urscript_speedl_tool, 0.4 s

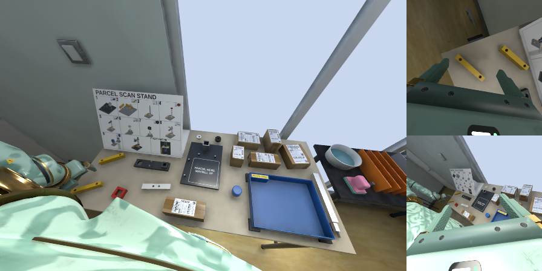R 303 125 122, -64 45 63, 77 32 56, 110. L -485 506 208, -34 90 28, 65 1 76, 110. Base. Head 22 49. Camera 593, 0 76 65, 100 0 0

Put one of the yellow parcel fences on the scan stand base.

speedl(in_tool([0.000, 0.000, 0.000, 0.00, 0.00, 0.00]), a=5) # right
rq_move(0) # right
speedl(in_tool([-0.009, 0.001, 0.010, 0.29, 0.11, -0.61]), a=5) # left
rq_move(23) # left
set_base([0.000, 0.000, 0.000])
set_head([0.00, 0.00])
